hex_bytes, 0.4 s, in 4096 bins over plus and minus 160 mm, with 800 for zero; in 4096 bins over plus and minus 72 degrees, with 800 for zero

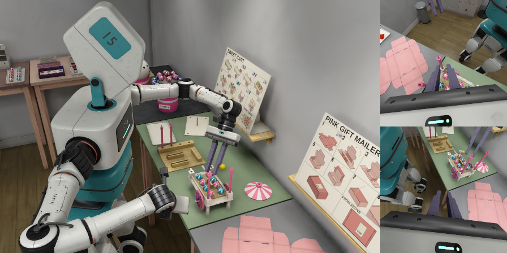R -49 842 858, 9 76 64, 99 0 -14, 20. L 90 855 1078, -31 79 -53, -86 0 51, 22. Base. Camera 1054, 0 52 85, 100 -1 0

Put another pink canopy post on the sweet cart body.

800800800800800800D7F58DBAA6246FC7CF960CC5800800800
